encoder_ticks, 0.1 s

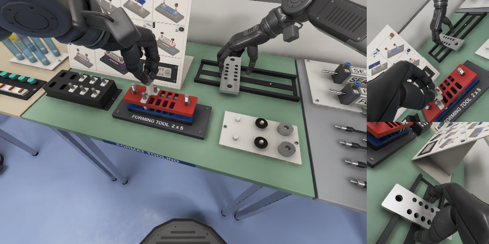R joints 107 37 -96 65 124 -66 -51, 627 -174 42, 0 0 -100, 28 96 0, 72, tips 15 3 124, 24 90 125, 6 90 125, -10 40 66, -22 39 60. L joints 119 45 -83 122 81 -72 50, 460 79 150, 6 -4 -100, -86 51 -7, 1, tips 14 -38 124, 24 -57 126, 6 -53 125, -10 -41 61, -22 -40 55. Torso joints 176. Camera 161 -1 395, 58 0 -82, 0 -100 0
3269,2464,961,2783,3458,1293,1464,72,15,3,124,24,90,125,6,90,125,-10,40,66,-22,39,60,3400,2564,1107,3432,2975,1225,2622,1,14,-38,124,24,-57,126,6,-53,125,-10,-41,61,-22,-40,55,176

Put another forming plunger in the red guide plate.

3269,2464,961,2783,3458,1293,1464,72,15,3,124,24,90,125,6,90,125,-10,40,66,-21,39,60,3381,2572,1092,3462,2925,1229,2674,0,15,-42,123,23,-54,125,6,-53,125,-10,-41,61,-21,-40,55,176
